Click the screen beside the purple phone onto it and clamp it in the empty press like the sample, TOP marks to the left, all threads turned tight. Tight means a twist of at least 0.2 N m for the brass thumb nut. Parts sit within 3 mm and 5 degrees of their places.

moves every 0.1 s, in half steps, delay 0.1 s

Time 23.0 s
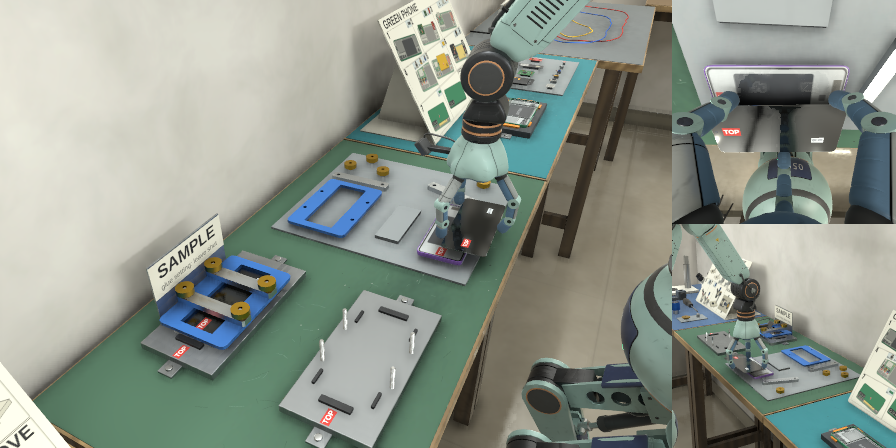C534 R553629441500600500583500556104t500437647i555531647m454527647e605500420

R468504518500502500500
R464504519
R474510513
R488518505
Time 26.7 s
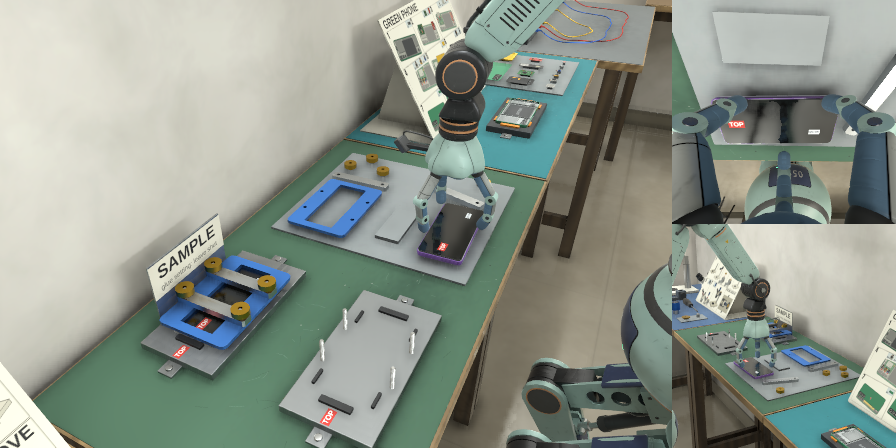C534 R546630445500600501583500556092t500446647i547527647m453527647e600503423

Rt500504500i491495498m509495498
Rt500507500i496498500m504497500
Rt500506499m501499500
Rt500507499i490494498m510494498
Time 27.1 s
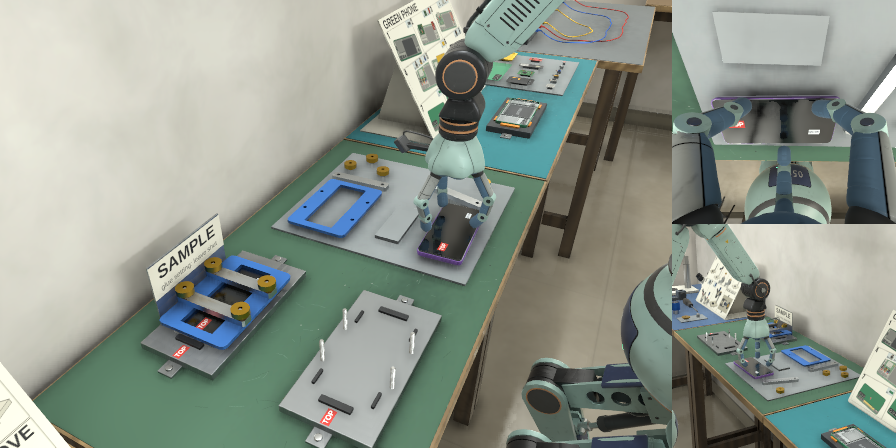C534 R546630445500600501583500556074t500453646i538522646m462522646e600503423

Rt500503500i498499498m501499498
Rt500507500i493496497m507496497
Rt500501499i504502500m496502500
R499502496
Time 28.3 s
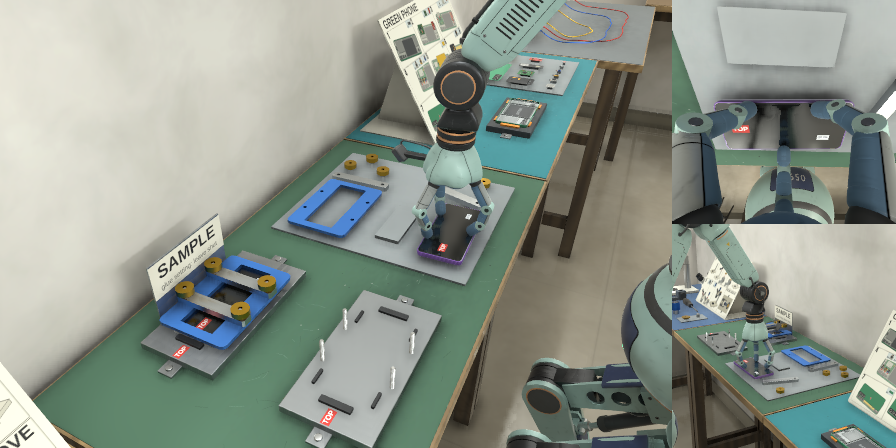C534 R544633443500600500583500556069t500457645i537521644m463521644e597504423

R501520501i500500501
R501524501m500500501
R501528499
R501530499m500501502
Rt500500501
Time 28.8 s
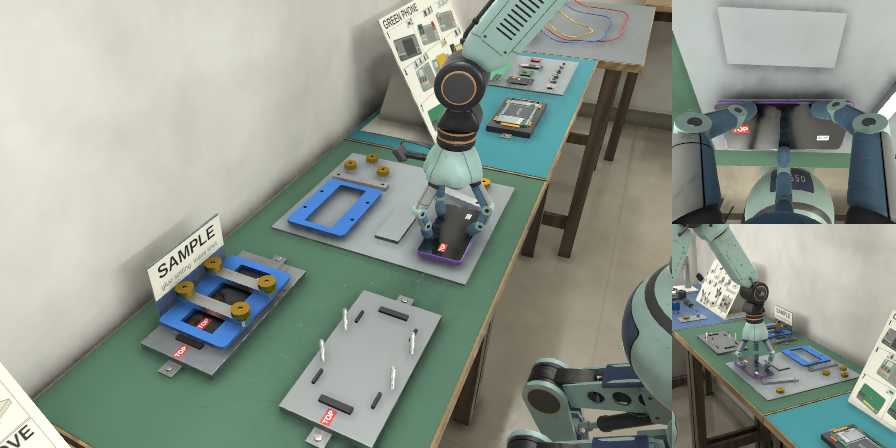C534 R544633443499600500583500556069t500458644i537522644m463521643e597504423

R501530501m500500503
Ri500500502
hold
R501524499t500489503i510505504m490506505
R501510499t500477503i524513503m477514504
R503500500499490499500t500468502i529516502m471517503
R503498500499470499500t500479499i527515498m471517499
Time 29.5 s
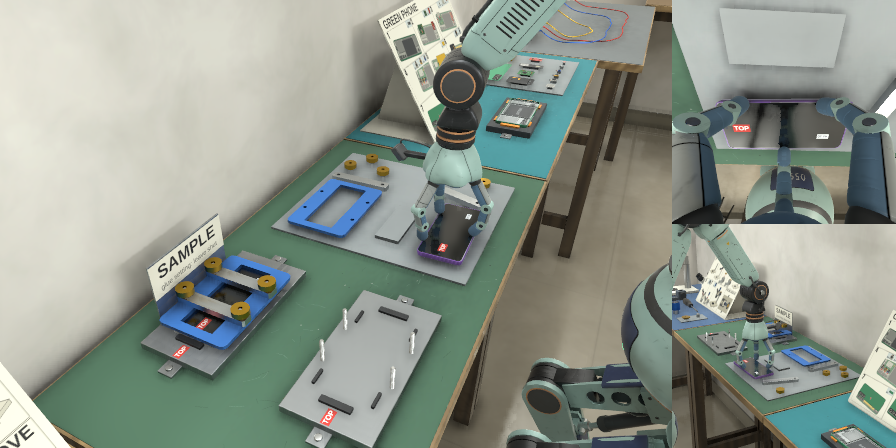C534 R545633442500600500581500559112t500436648i555532648m445532649e597504423

R503492500500452500500t500495499i508505498m494503498
R504494499501438501500t500504500i496498500m505497499
R506498497499430501500t500506500i492495501m508495500
R504498496499426501500i493496501
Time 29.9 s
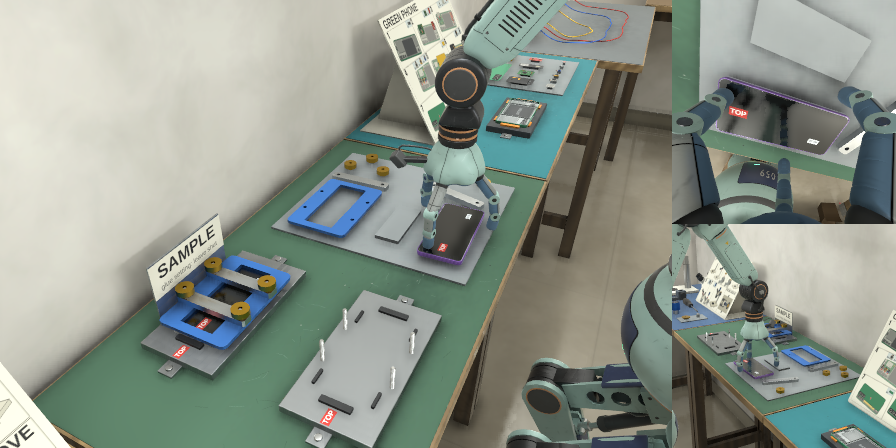C534 R546632442500600500548500587121t500432647i561535647m441534647e599503423

R504498499500426500500i496498500
R504500499500426500500
R504500499500424500500
R506500497500424500500
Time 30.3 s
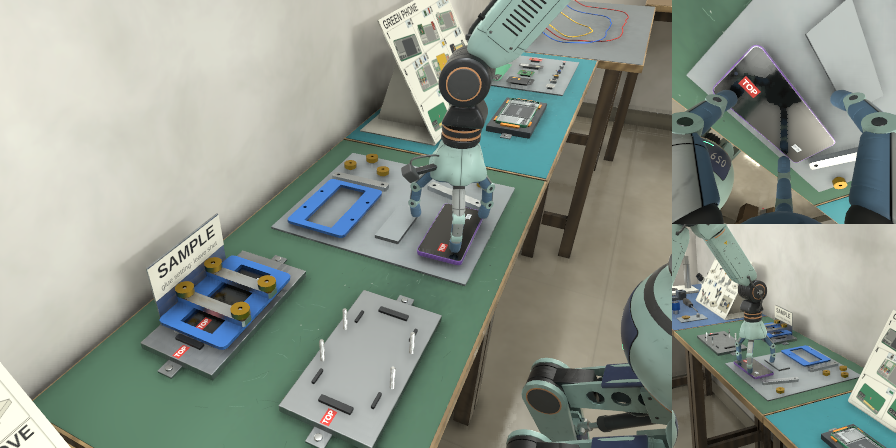C534 R546632442500600500501500600115t500434647i557533647m443533647e599503423

R504500496500424500500
R504500496500424500500
R504500499500424500500
R504500499499426499500
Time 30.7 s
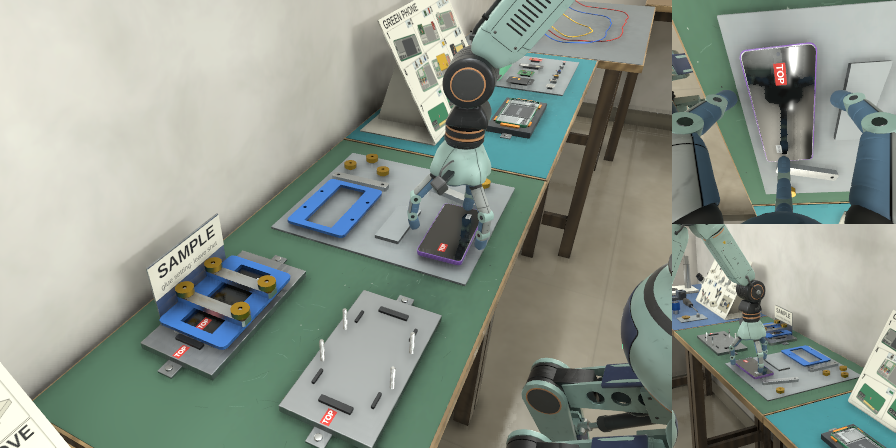C534 R548632441499600500440499580115t500434647i556533647m443533647e600502422

R504500499499426499500
R504500499500424500500
R506500497500426500500
R504500496500424500500
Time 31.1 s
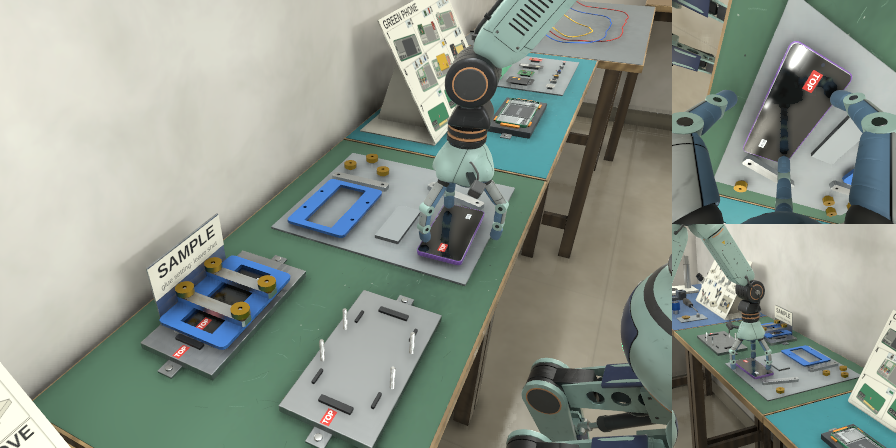C534 R549632441500600500409500542115t500434647i556533647m443533647e601502422

R504500496500426500500
R504500499500426500500
R504500499500428500500
R504500499500436500500
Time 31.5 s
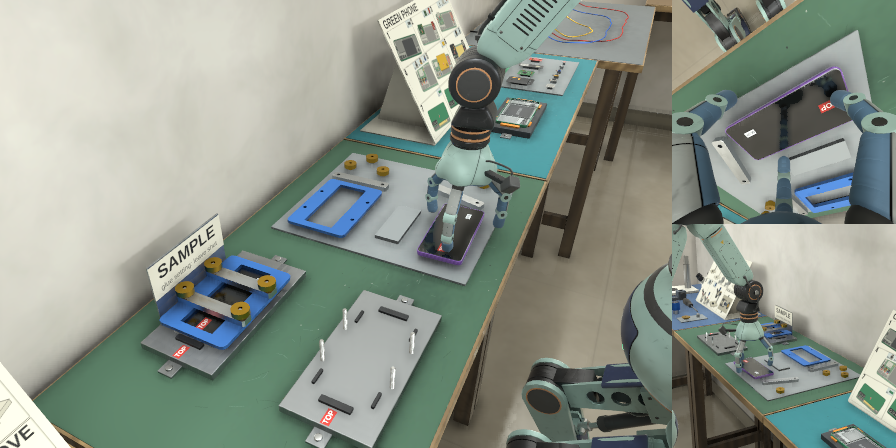C534 R550632440500600500401500488115t500434647i556533647m443533647e602502422

R503500497500446500500
R501500499500456500500
R501500499500466500500
R501500499500476500500
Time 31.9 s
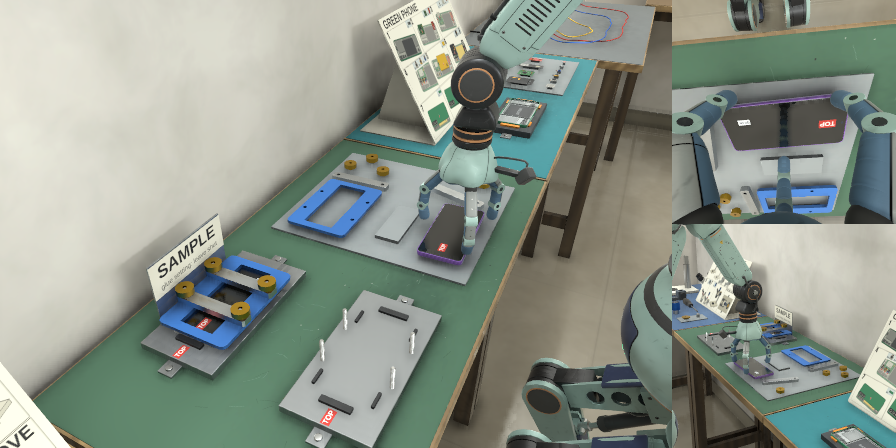C534 R550632440500600500413500451115t500434647i556533647m443533647e602502421

R501500499500486500500
hold
hold
hold
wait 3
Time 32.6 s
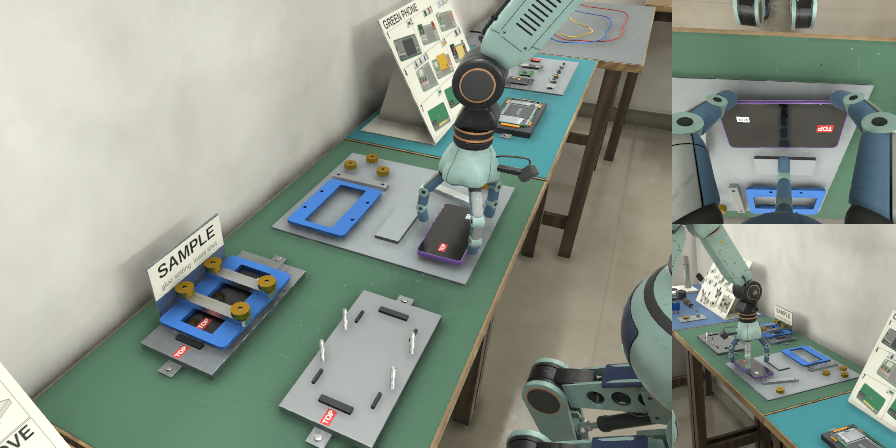C534 R550632440500600500417500444115t500434647i556533647m443533647e602501421

hold
R500508500
R500516500
R500518500
R500516500500502500500
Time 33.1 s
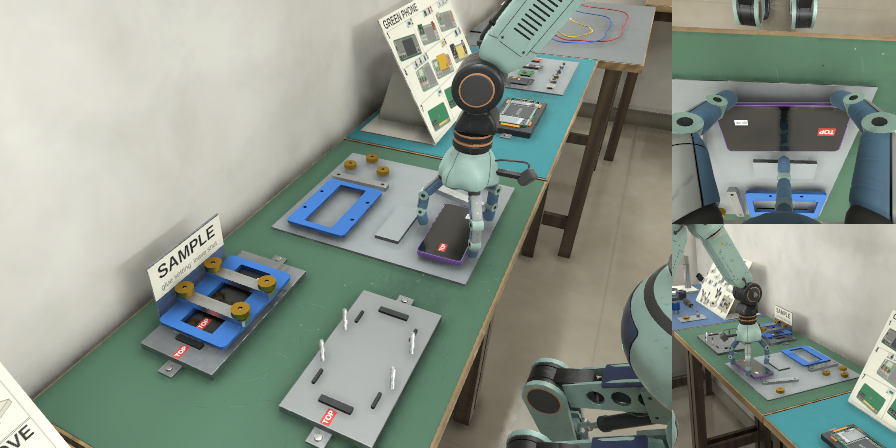C534 R550634440500600500417500444115t500434647i556533647m443533647e601502422

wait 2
R500500500
hold
Rm506497501
Rm509495501
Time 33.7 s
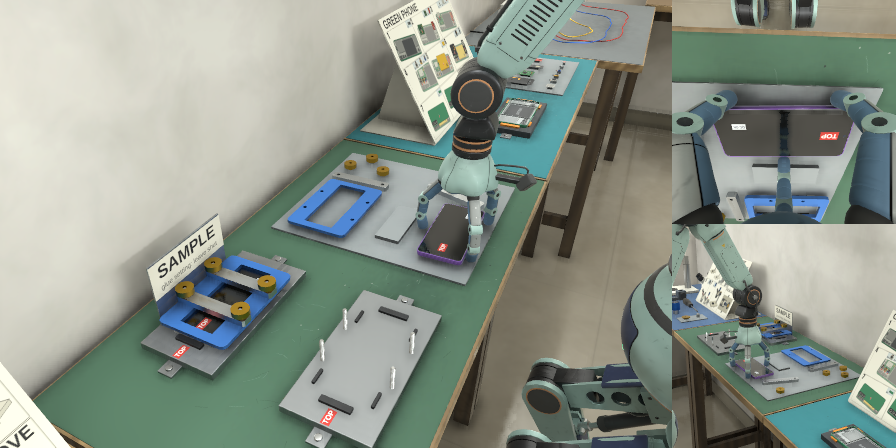C534 R550636440500600500417500444115t500434647i556533647m443533647e599503422

Rm508495501
Rm506496500
Rm507496500
Rm508496500
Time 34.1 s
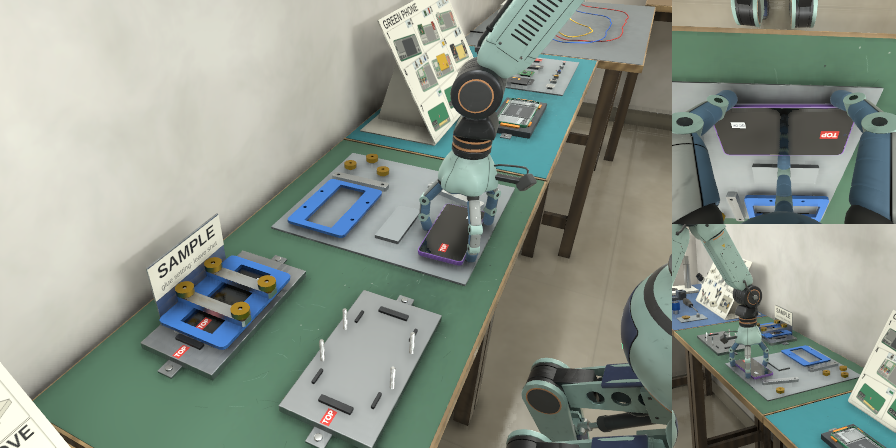C534 R550636440500600500417500444110t500434647i557533647m450528648e599503422

Rm509496500
Rm509496500
Rt500501500
hold
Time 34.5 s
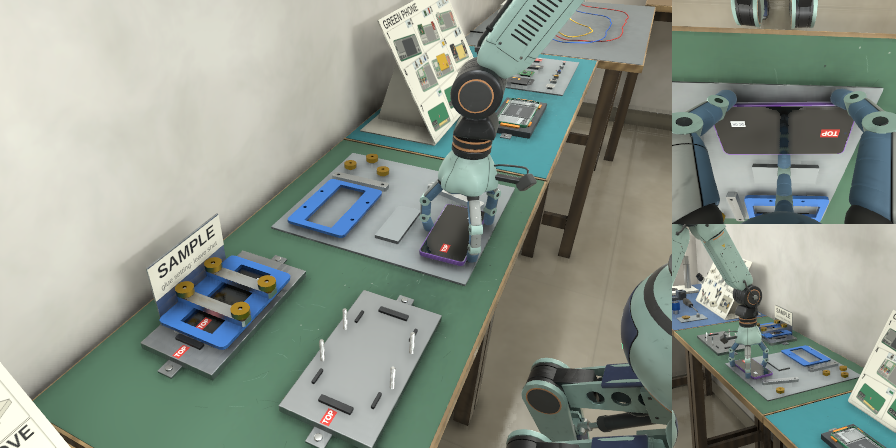C534 R550636440500600500417500444109t500434647i558532647m453528648e599503422

Rm507495500
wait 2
R500494500
R500486500
R500478500
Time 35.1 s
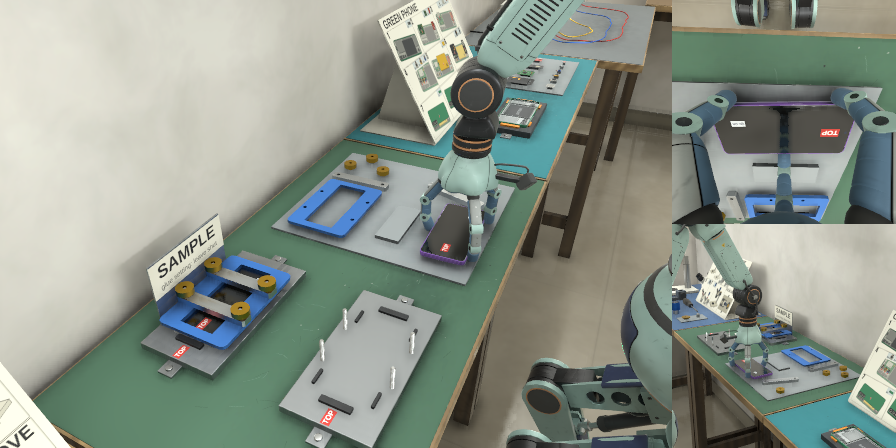C534 R550635440500600500417500444109t500434646i558532646m453527648e600503422

R500474500
R500474500
R500482500
R500490500
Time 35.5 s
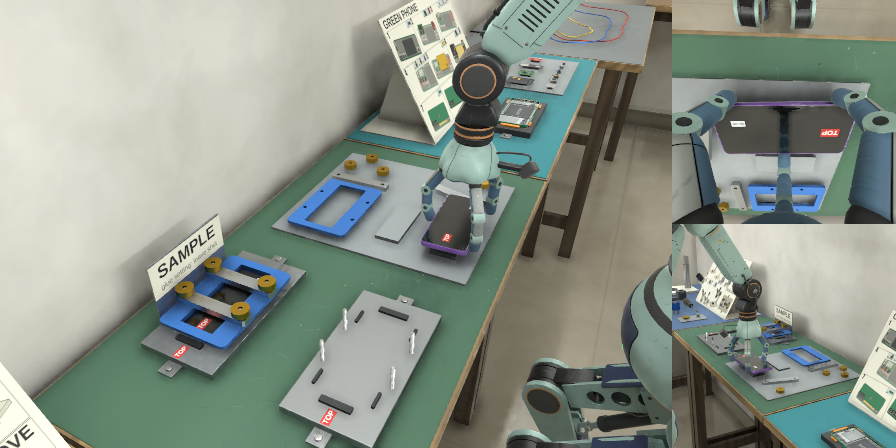C534 R550630440500600500417500444109t500434646i558532646m453527648e604501421

hold
hold
hold
R492492488501498504500
R484486474501496510500
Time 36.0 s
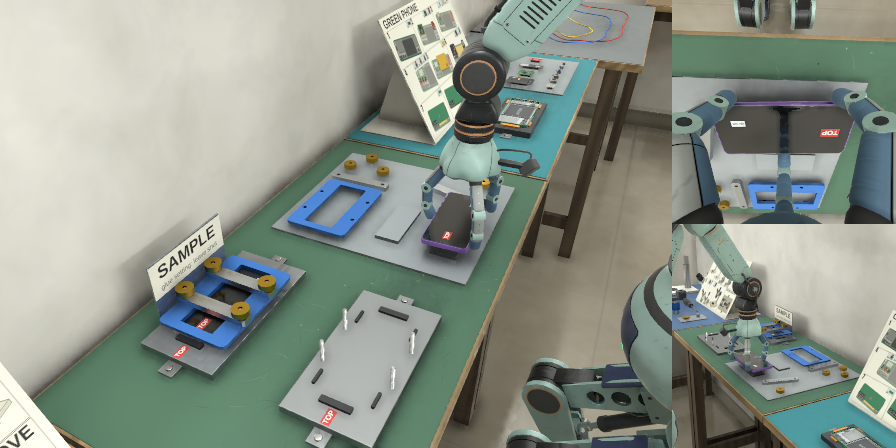C534 R550629440500600500417500444109t500434646i558531646m453527648e604501420

R478478458502496517500
R470470446503494521500
R462464432503492524500
R457464423503494524500
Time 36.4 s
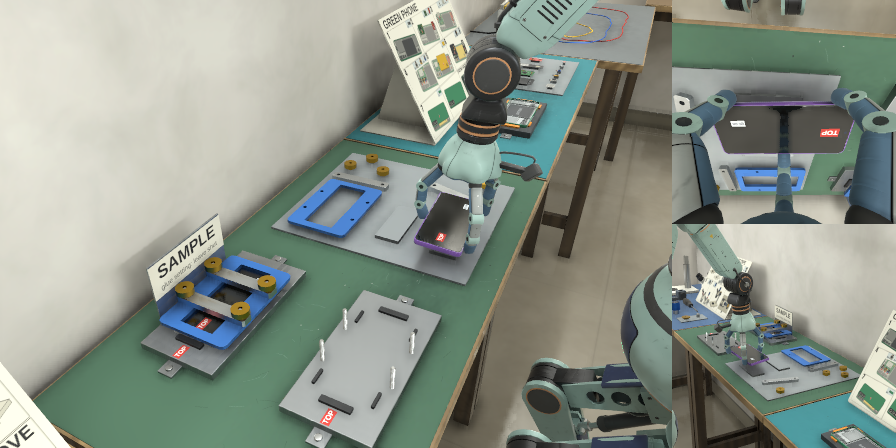C534 R545624431488599502419492441109t500433646i559531646m453527648e610498417

R452470417500496521500
R447478415496496517500
R446486414494498511500
R446494414493500507500
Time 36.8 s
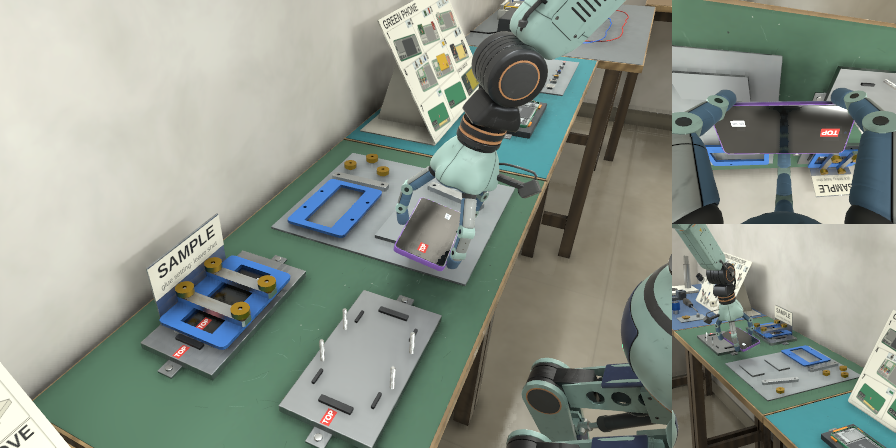C534 R534618413473596502424480438109t500433646i559531646m453527648e614497415

R446498411492502500500
R445502412493504493500
R443506414495506486500
R446510417497506479500
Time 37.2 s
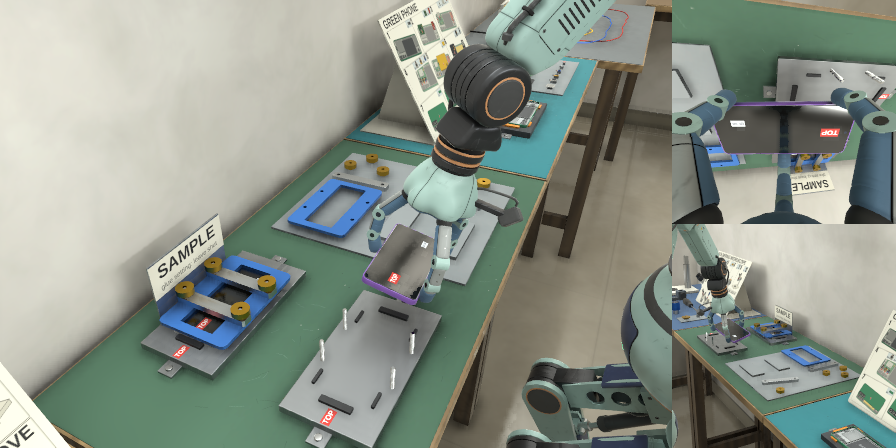C534 R521617392475597498422479441109t500433646i559531646m453527648e599502411

R453514424500508473500
R458514436501508475500
R466512447501508477500
R475512461501506483500
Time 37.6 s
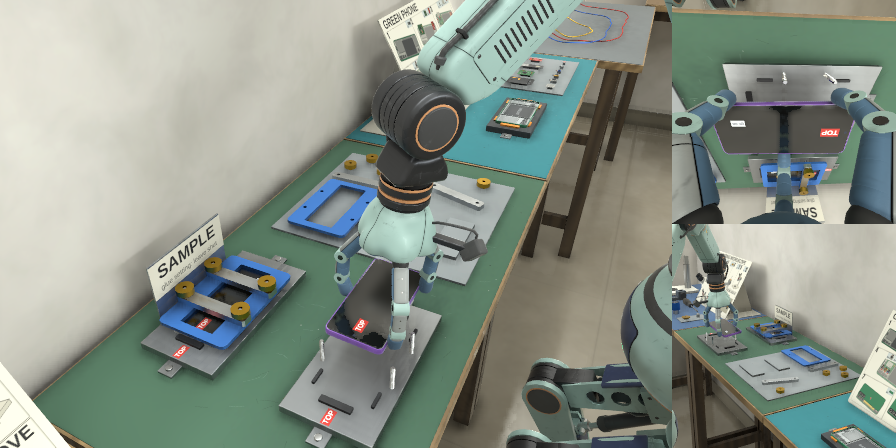C534 R513620377492600499416493446109t500433646i559531646m453527648e585509404

R484516477500502492500
R493516493500500497500
R500510500
hold
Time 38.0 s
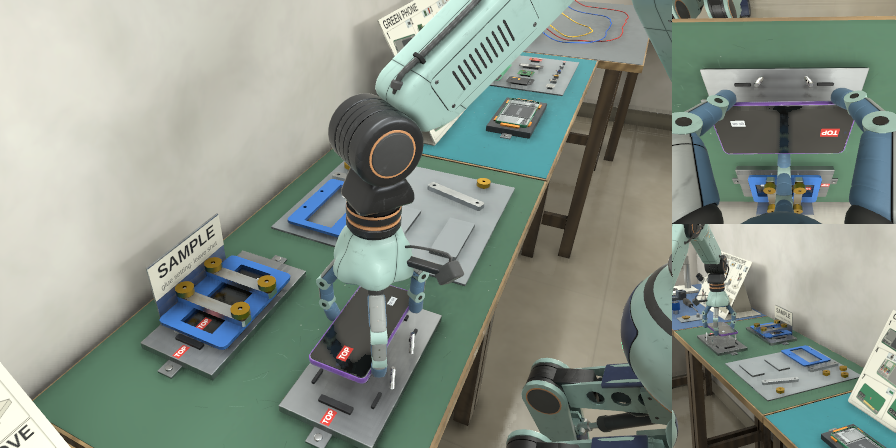C534 R509624372501600500415501448109t500433646i559531646m453527648e577515400

hold
hold
hold
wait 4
R503512497
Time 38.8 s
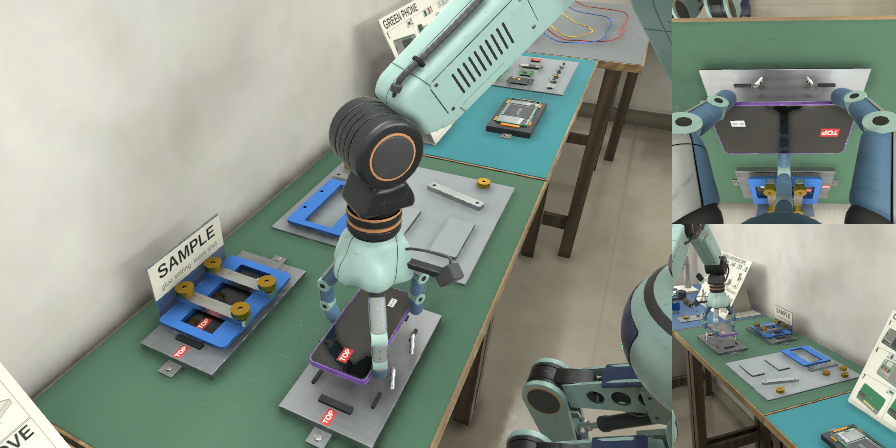C534 R509624372500600500415500448109t500433646i559531646m453527648e577514400

R504524496
R503528497
R501526499
R500524500499500499500
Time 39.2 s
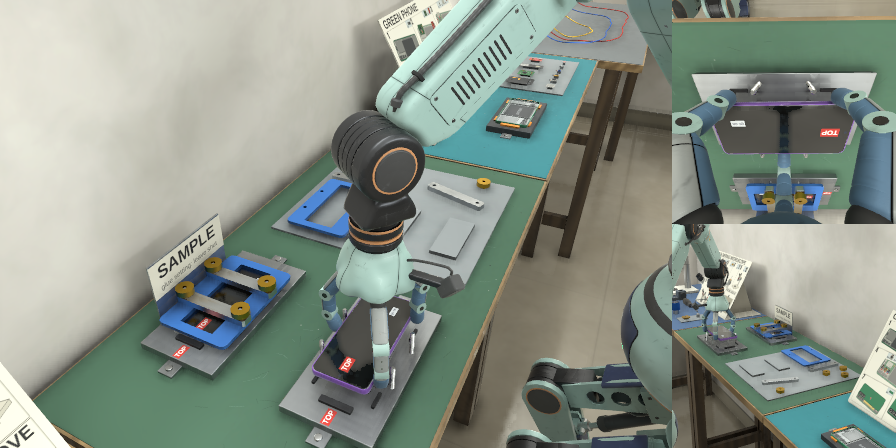C534 R510629371500600500415500448109t500433646i559531646m453527648e575516399

R500518500499500496500
R500512500499500496500
R500508500497500497500
R499506501497500497500
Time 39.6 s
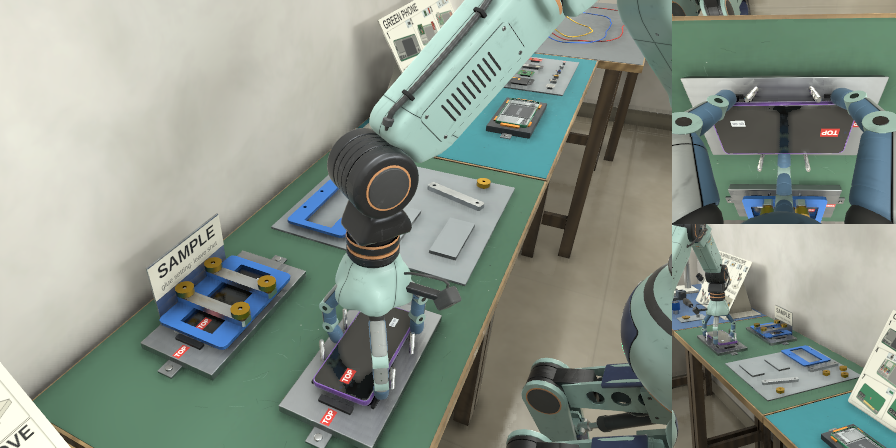C534 R510633371503600499415502448109t500433646i559531646m453527648e572518399

R499504501
R500502500
hold
hold
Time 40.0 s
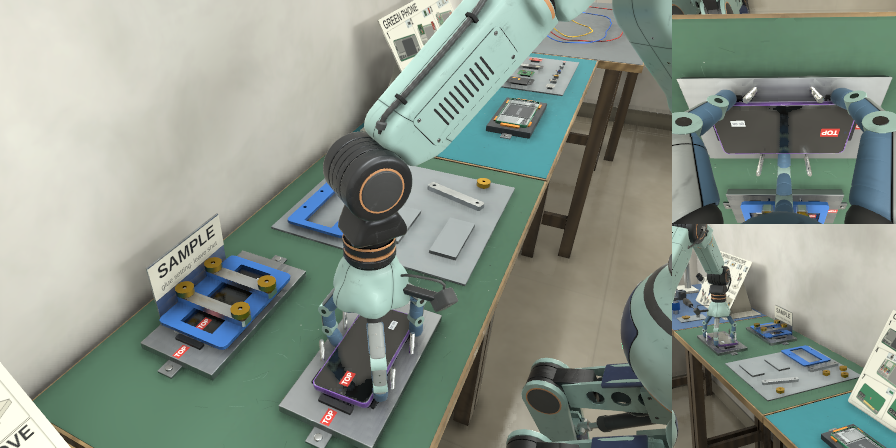C534 R510634371504600498415503448109t500433646i559531646m453527648e572519399

hold
R500500500t500501500i499501500m501499499
R500500500499500499500t500501500i500500499m500500501
Rt500498500i502501500m498501500
Rt500495500i504502500m497502500
Rt500494500i504503501m490506500
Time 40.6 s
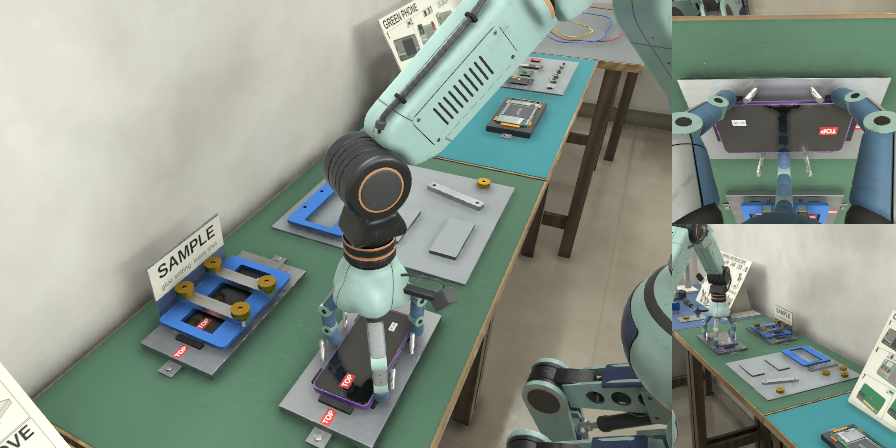C534 R510634371505600498415503448113t500431646i561532646m451528648e572519399

Rt500498500i500501500m487507499
Rt500501500i498501500m487507498
Rt500502500m493504498
R500496500501500501500i499501500m499500499
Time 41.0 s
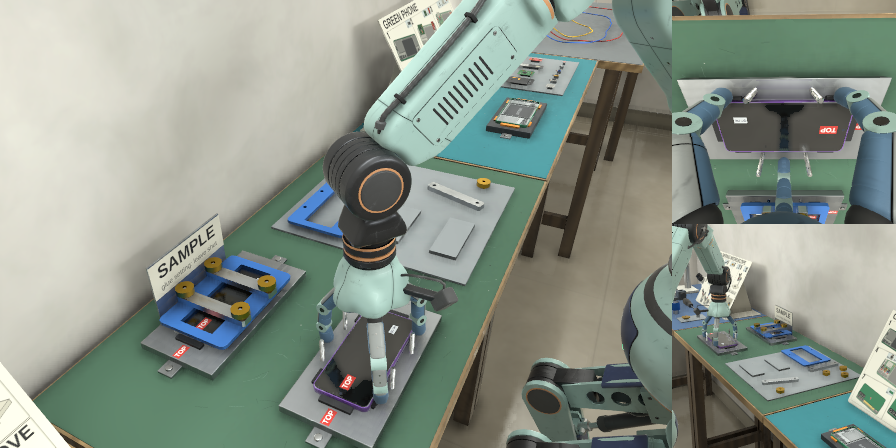C534 R510634371505600498415503448124t500430646i561534646m439535647e572519399

R500488500504500504500t500501500m502499500
R501484499503500506500
R501484499503500506500
R500490500
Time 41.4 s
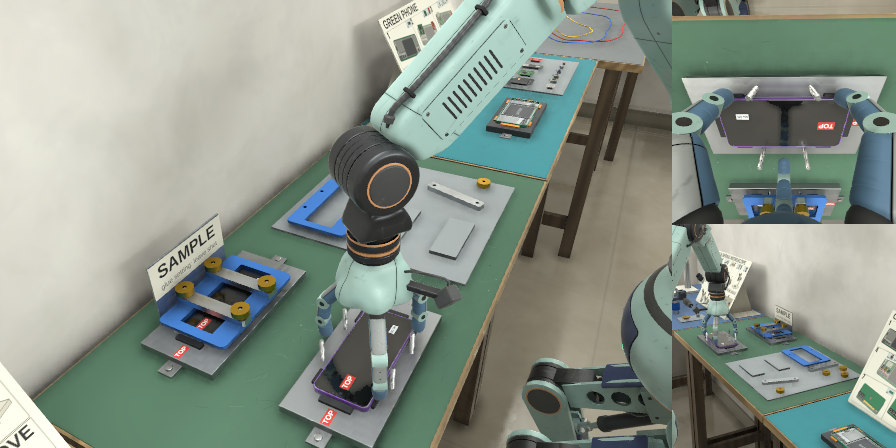C534 R510631371501600500415501448123t500431646i560535646m439535646e574517399

R500496500
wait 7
Rt500504500i496498500m504498500
Rt500511500i489494500m511494500
Rt500511500i489494500m511494500
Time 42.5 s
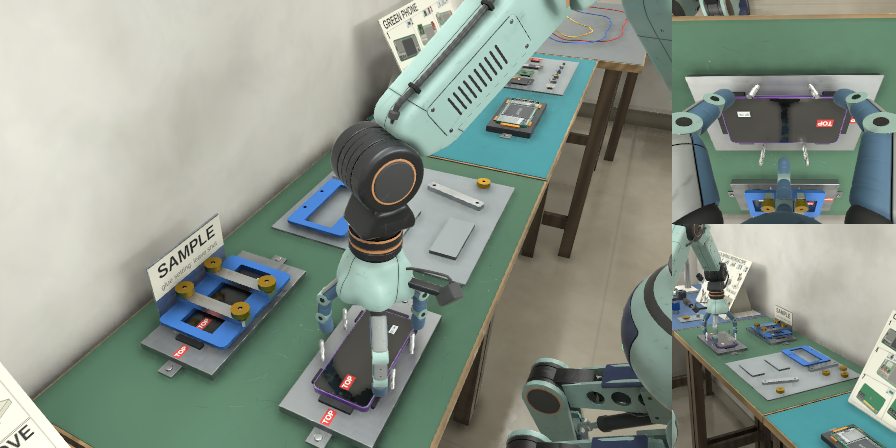C534 R510630371501600500415501448118t500433646i558533646m442534647e574517399

Rt500508500i489494500m511494500
Rt500504500i489494500m511494500
Rt500504500i489494500m511494500
Rt500506500i495497500m509495498
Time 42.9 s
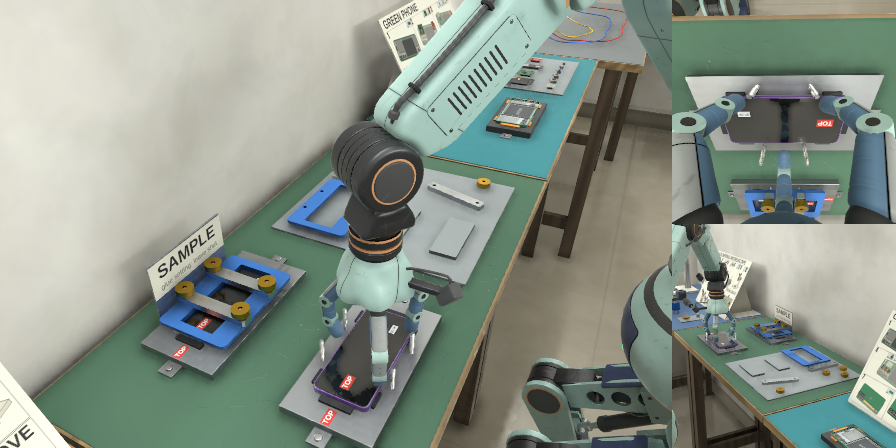C534 R510630371501600500415501448089t500444647i544525646m456526647e574517399

Rt500508500i496497499m504497500
Rt500509500i497498498m503498499
Rt500501500i497498500m504497499
Rt500510499i485492497m515491496
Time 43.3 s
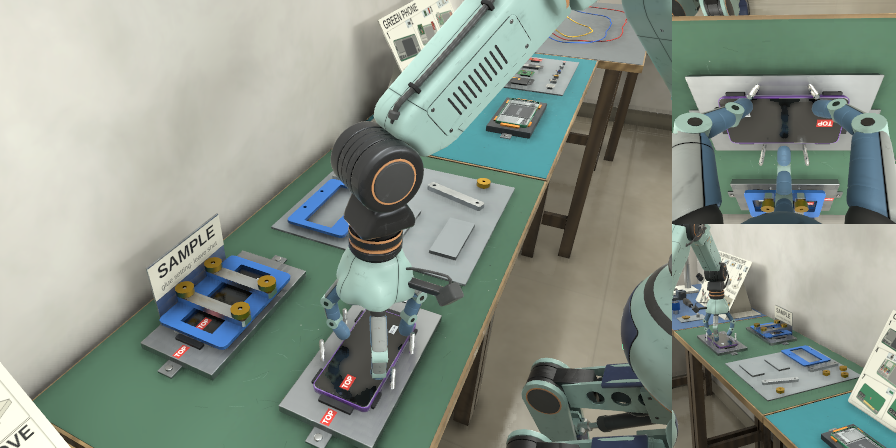C534 R510630371501600500415501448073t500453647i538522645m463522646e574517399

Rt500502500i497498500m502499500
Rt500511498i489494496m509495497
Rt500500498i507504500m492505501
Rt500499499i507504501m493504501
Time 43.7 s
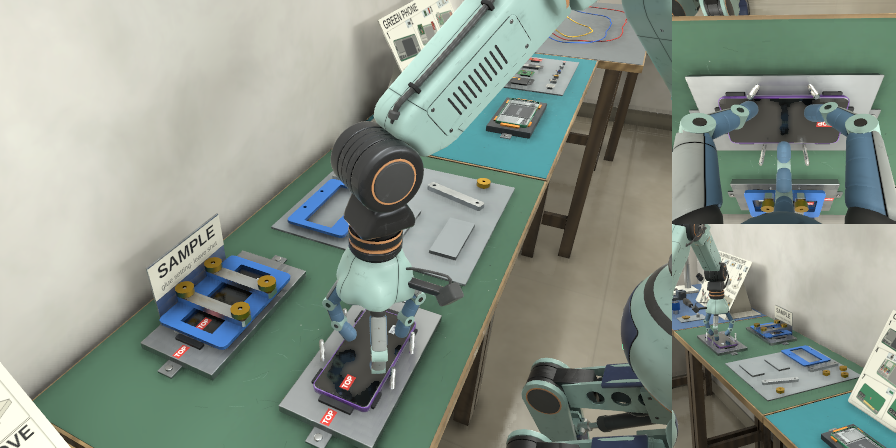C534 R510630371501600500415501448054t500461645i528516643m472516643e574517399

R500504500
R501510499499498501500
R501512499
R500512500
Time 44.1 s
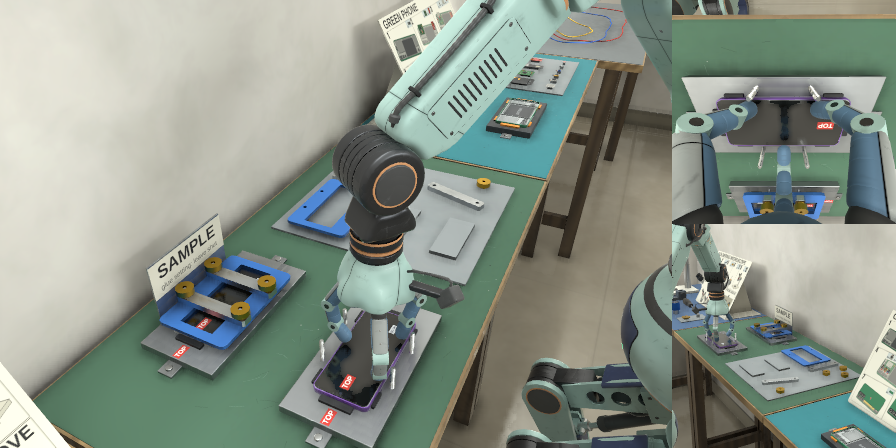C534 R510632371500600500415500447068t500458645i536521645m464521645e574517399

R499512501
R500512500
R500512500
R500516500
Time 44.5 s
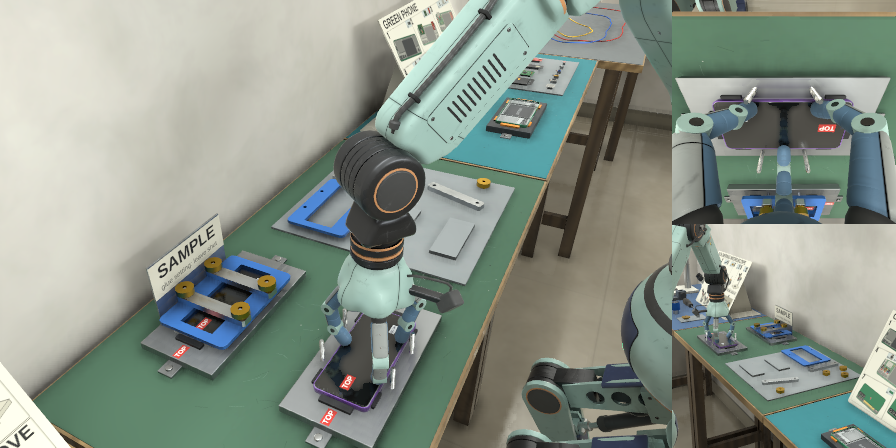C534 R510633371500600499415499447068t500458645i537521645m464521644e573517399

R500520500m499501501
R501524501
R501528501
R500530500
R500532500m498501502
hold
Rt500500501i499501502
Rm498502502
R503530500t500503498i495498496m503498496
R501518501t500506495i495498495m504498495
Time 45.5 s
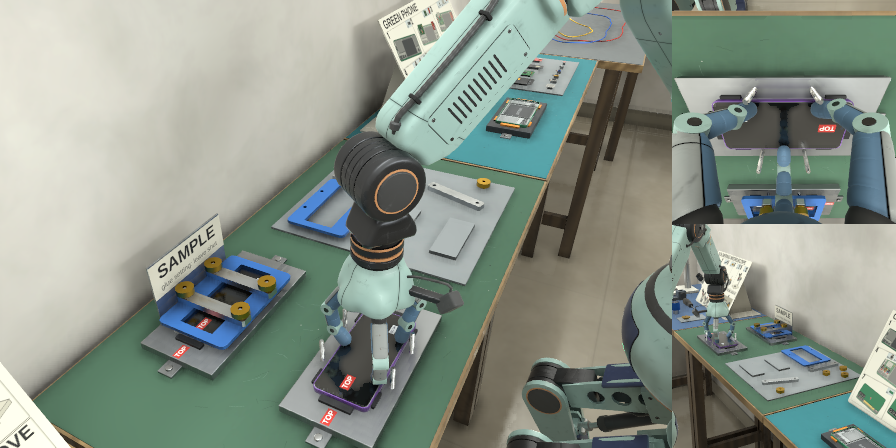C534 R510633371499600499415499447068t500457644i537521644m464521644e573518399

R500500500t500506494i495497494m505497494
R499466501500500503500t500506494i496498494m504497494
R499436511500504506500i497498495m503498495
R501436543498514515500
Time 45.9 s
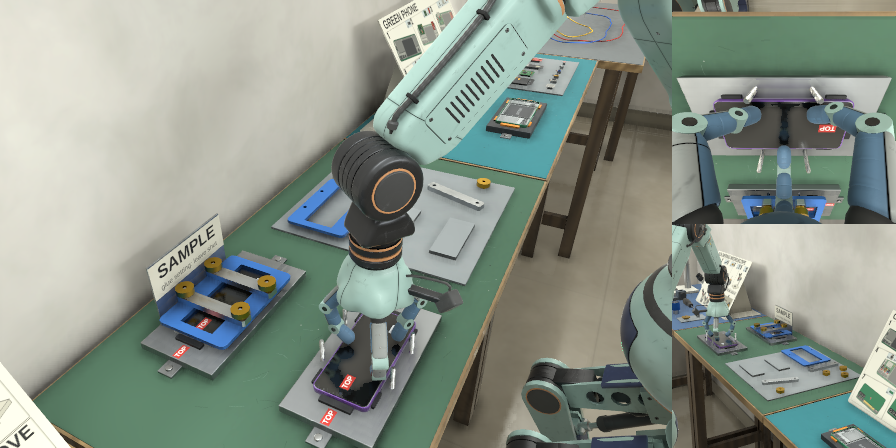C534 R510631371500600500415500447055t500464638i531518637m469518637e574517399

R499452574496524525500t500501498
R498468593494530532500t500501503i496498499m504498499
R498480599493534534500t500499502i500500501m500500501
R498486602493534528500t500500499i500500501m500500501
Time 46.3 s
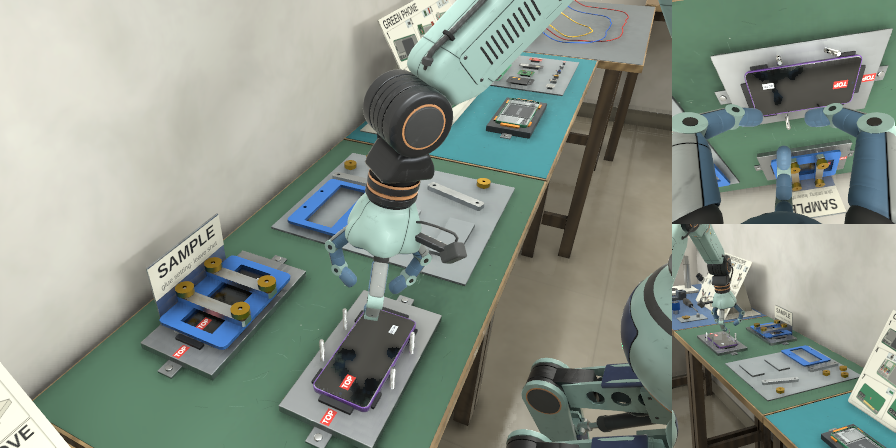C534 R509620385483598498409483461050t500466636i528516634m472516634e587507408

R496490603493534520500t500501497i502501500m498501500
R495494605495536513500m499501500
R494498603497536506500
R495500602497536500500
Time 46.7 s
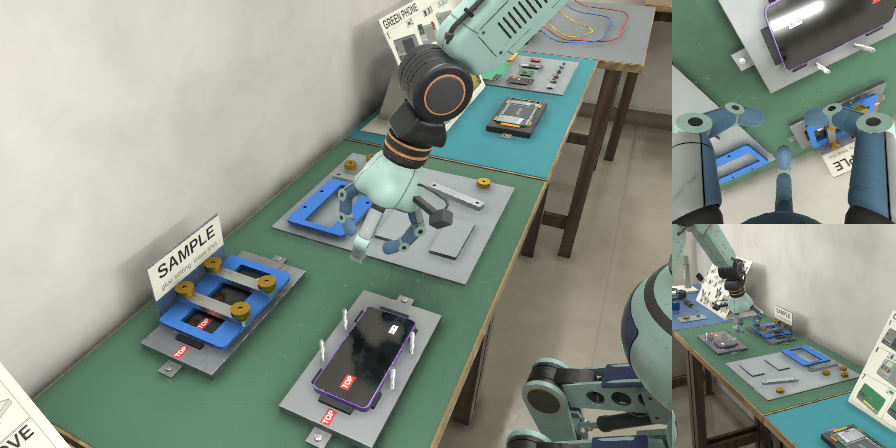C534 R508618408467594500406467487051t500467635i529517634m471517634e596503414

R495502602496536498500
R494510603495536494500
R491518600494534487500
R491530597492532480500
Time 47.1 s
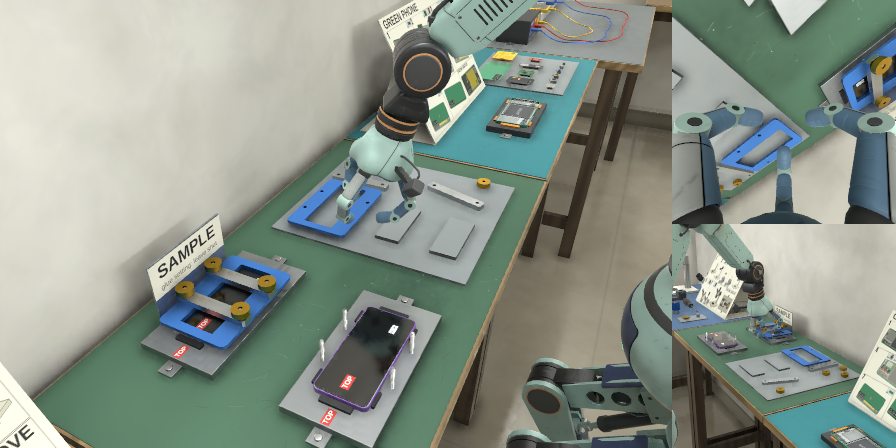C534 R507618430469595504406469514051t500467634i529517634m471517634e594505419

R491536592490530474500
R495538583491526473500
R494534573493522474500
R494528556495518480500
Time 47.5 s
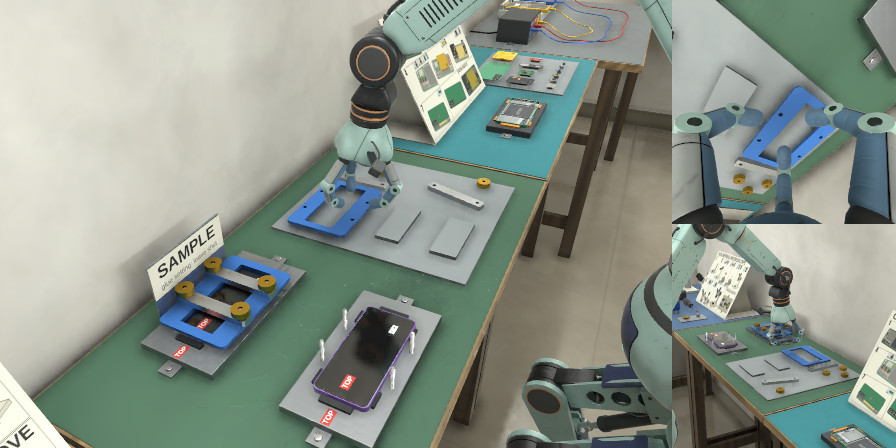C534 R505626450487599502408487537051t500467634i529517634m471517634e581514427

R496526544498514486500
R499524525499510490500
R499520511
R499512501
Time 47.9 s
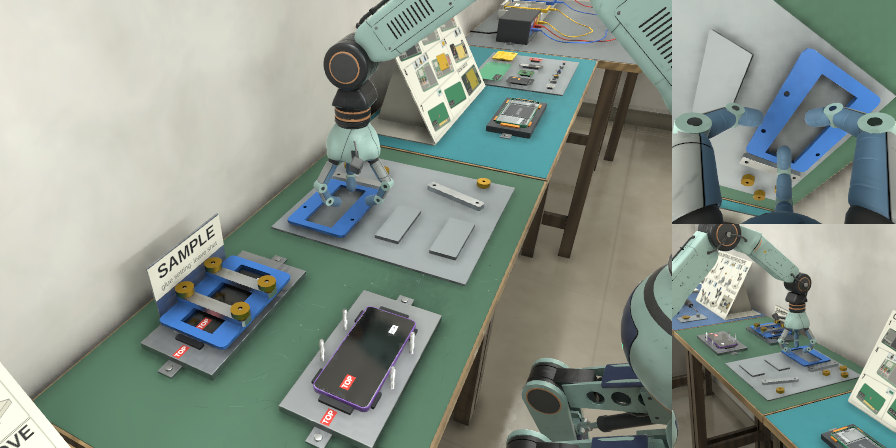C534 R505632460500600500412500547051t500467634i529517634m471517634e573522433

hold
hold
hold
hold
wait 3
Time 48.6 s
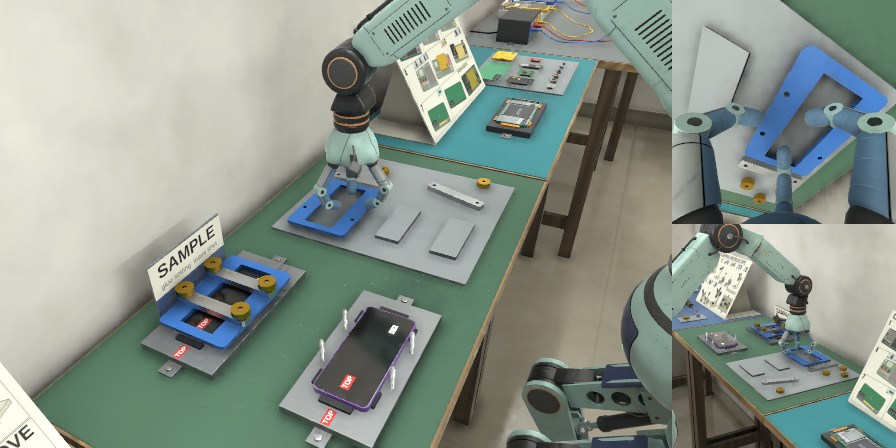C534 R505633460500600500412500547051t500467634i529517634m471517634e573523434

hold
R500510500
R500520500
R501522501500498500500
R501520501
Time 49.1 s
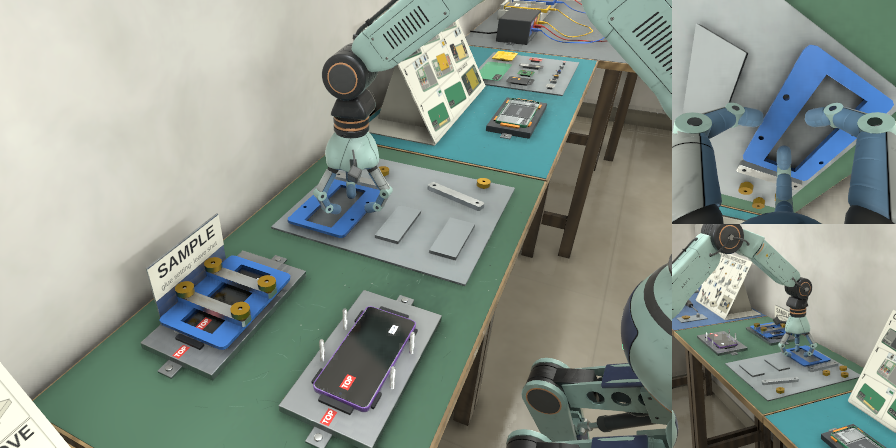C534 R505636460500600500412500547051t500467634i529517634m471517634e572524434

R500518500
R500514500
hold
hold
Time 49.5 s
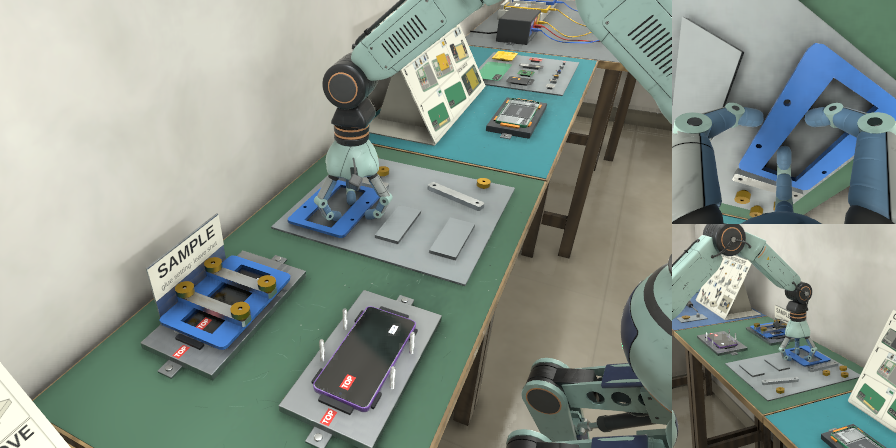C534 R505639461500600500411500546051t500467634i529517634m471517634e571526435

hold
Rt500505498i495497498m504497498
hold
hold
Rt500497501i495497500m505497500
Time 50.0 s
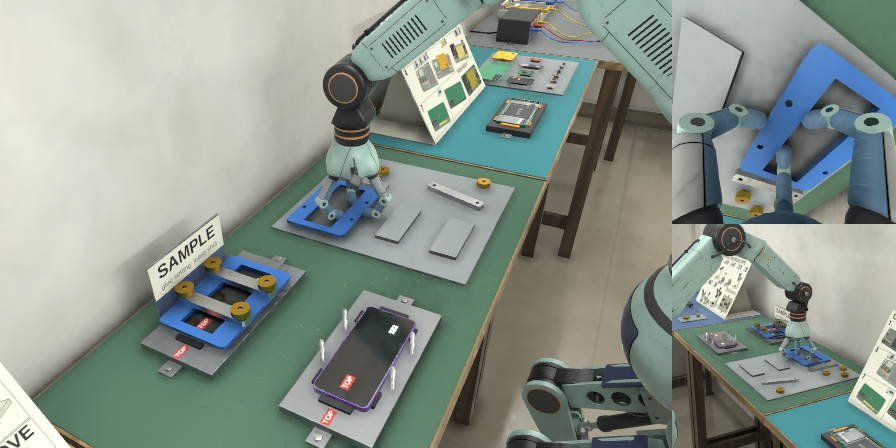C534 R505639461500600500411500546043t500470633i525515633m474515633e571526435

Rm501500500
Rt500498500i499499499m502499499
Rt500505497i496497497m505497497
Rt500508496i492495495m509495495
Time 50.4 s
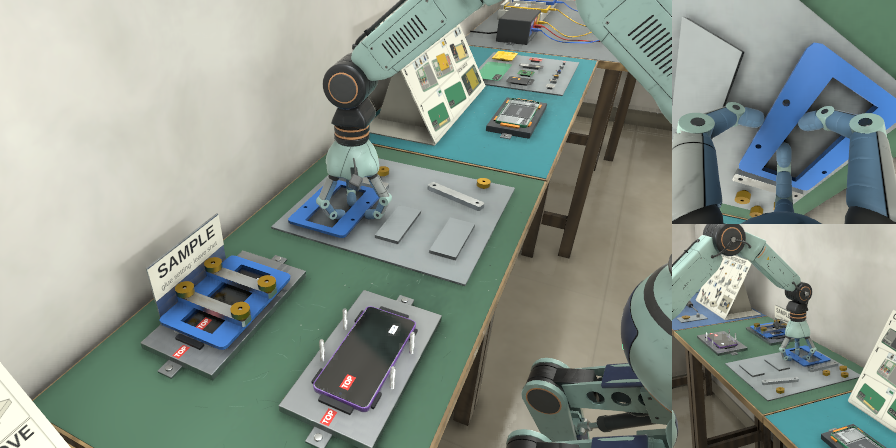C534 R505639461500600500411500546041t500468634i522513632m477513632e571526435

R500496500m509495496
R500488500t500508497i492495497m508495497
R499478499t500508497m506495497
R499468499t500508497i494495497
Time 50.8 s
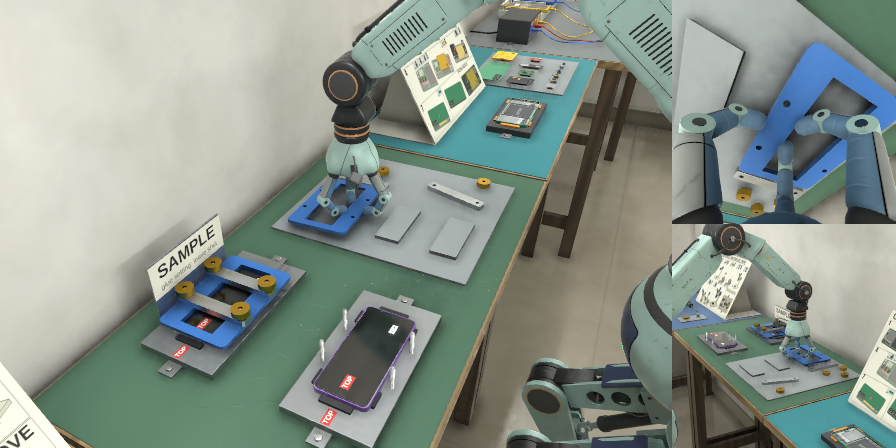C534 R505637461500600500411500546031t500471632i517512631m483512631e571525434

R500466500t500508497
R500472500
R500482500
hold
